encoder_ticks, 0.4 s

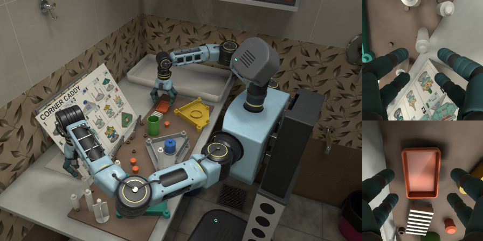R joints 105 35 -105 84 -77 85 33, 534 -167 63, 0 0 -100, -97 -25 0, 67, tips 19 -42 131, 19 42 131, -19 42 131, -19 -42 131. L joints 90 69 -72 88 90 -109 -120, 477 412 133, -1 -1 -100, 76 64 -1, 34, tips 19 26 131, 19 -25 131, -19 -25 131, -19 25 131. Torso joints 612. Base. Camera -134 835 904, 38 -68 -63, -85 -52 4
3239,2446,855,3005,1168,3015,2421,67,19,-42,131,19,42,131,-19,42,131,-19,-42,131,3073,2832,1233,3054,3070,813,679,34,19,26,131,19,-25,131,-19,-25,131,-19,25,131,612,0,0,2048

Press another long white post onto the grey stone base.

3239,2445,855,3004,1168,3015,2420,68,19,-42,131,19,42,131,-19,42,131,-19,-42,131,3069,2834,1232,3058,3067,819,680,34,19,25,130,19,-25,130,-19,-24,131,-19,24,131,612,0,0,2048
